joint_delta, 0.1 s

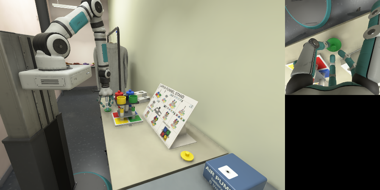R joints -60 45 132 -1 4 30, 230 300 53, 0 0 -100, 85 52 0, 34, tips 0 -25 146, 113 -37 129, 15 20 147, -14 20 147, -110 -36 132. Torso joints 865. Base. Camera 442 -684 473, 7 94 -32, 100 -7 2

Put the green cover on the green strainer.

R499502499500499501500t500500501i500500500m500500500r500500500l496499496 B500500500
